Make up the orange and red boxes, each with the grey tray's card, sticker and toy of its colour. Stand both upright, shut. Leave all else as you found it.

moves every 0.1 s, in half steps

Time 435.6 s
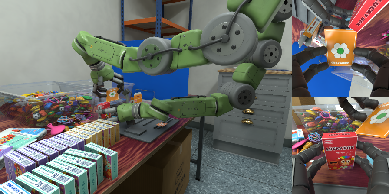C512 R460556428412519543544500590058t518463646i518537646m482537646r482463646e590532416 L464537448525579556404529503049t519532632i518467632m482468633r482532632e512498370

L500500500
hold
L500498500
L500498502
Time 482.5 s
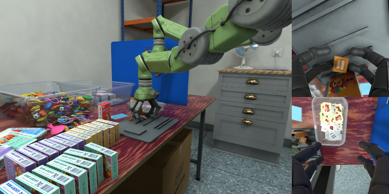C512 R519518489500600499552501585078t518453647i518547647m482547647r482453646e579479446 L502566440500600500417500444031t519524631i518476630m482476631r482524631e541491374

Li500505500m500505500r500495500
Lt500497500i500505500m500505500r500495500
Li500503500m500505500r500495500
Lt500498500m500501500r500499500
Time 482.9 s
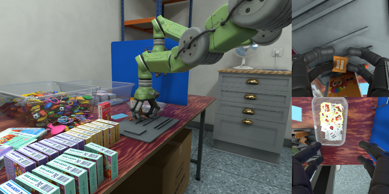C512 R519518489500600499552501585078t518453647i518547647m482547647r482453646e579479446 L502565440500600500417500444021t519520631i518483631m482479632r482520631e541491374

Lt500497500
Lt500501500m500503499r500498499
Lt500500499i500503499m500505498r500495498
hold
Lm500505497
hold
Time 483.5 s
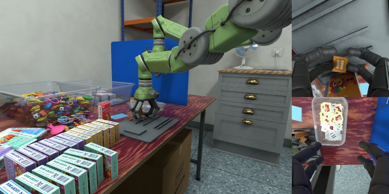C512 R519518489500600499552501585078t518453647i518547647m482547647r482453646e579479446 L502565440500600500417500444017t519519630i518486630m482479632r482520631e541491374

hold
Lm500505498
L500500498500502500500
hold
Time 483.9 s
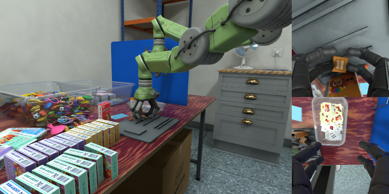C512 R519518489500600499552501585078t518453647i518547647m482547647r482453646e579479446 L502565440500600500417500445017t519519630i518486630m482480631r482520631e541491374

hold
hold
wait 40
L502496498
L504494496
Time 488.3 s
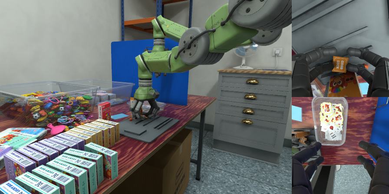C512 R519518489500600499552501585078t518453647i518547647m482547647r482453646e579479446 L502565440500600500417500445017t519519630i518486630m482480631r482519631e541491374

L504490492
L506486488t500499500i500501500m500506499r500495499
L510478484m500506498
L512472480
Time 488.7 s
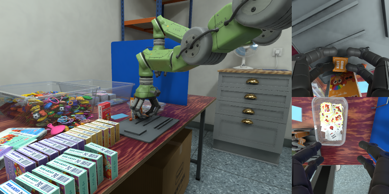C512 R519518489500600499552501585078t518453647i518547647m482547647r482453646e579479446 L503562438500600500417500445015t519518630i518487630m482481632r482519631e542491371

L515472478t500499500
L515476478t500499500r500494498
L510482484t500498500m500503499
L506490490t500499501i500497501m500498501r500501501
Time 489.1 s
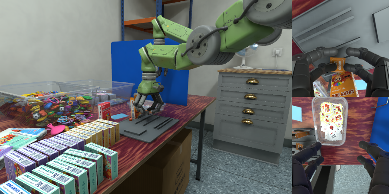C512 R519518489500600499552501585078t518453647i518547647m482547647r482453646e579479446 L506557434500600500417500445014t519517630i518487630m482486629r482514630e545491367

Lr500502501
Lr500503501
Lm500499501
hold
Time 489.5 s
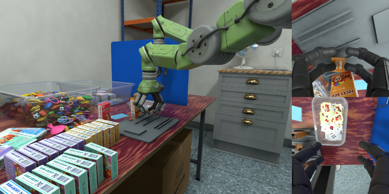C512 R519518489500600499552501585078t518453647i518547647m482547647r482453646e579479446 L506557433500600500417500445016t519516631i518484630m482484630r482516631e545491367

hold
hold
L502498494500512500500
L504498488500528500500
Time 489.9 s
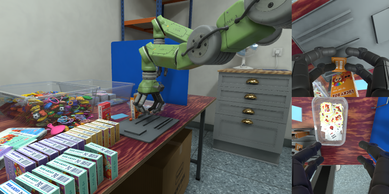C512 R519518489500600499552501585078t518453647i518547647m482547647r482453646e579479446 L506557433500600500415500448016t519517631i518484630m482484631r482517631e545491367

L506500482500544500500
L509502478502556500500
L511502474502564500500
L511502474500566500500r500499500
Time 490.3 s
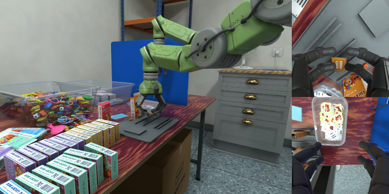C512 R519518489500600499552501585078t518453647i518547647m482547647r482453646e579479446 L508557429500600500401500484016t519517631i518484630m482484631r482517631e547494362

L509500476500564500500
L509502476500564500500
L509502476500562502500
L511504474500560502500
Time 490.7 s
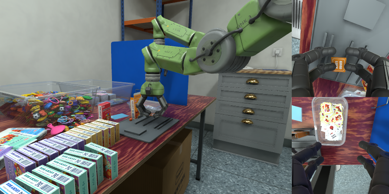C512 R519518489500600499552501585078t518453647i518547647m482547647r482453646e579479446 L509558424500600500405500530016t519517631i518484630m482484631r482516631e550496358

L515508470500546500500
L517516466500528500500
L517522468500512500500
L517526472
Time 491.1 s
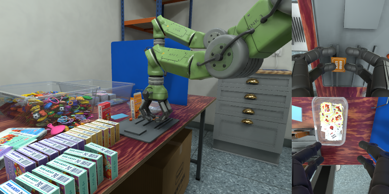C512 R519518489500600499552501585078t518453647i518547647m482547647r482453646e579479446 L512561418500600501415500552016t519517631i518484630m482484631r482516631e553499352

L510524482
L504518494
L500510500
L502506500r500500499
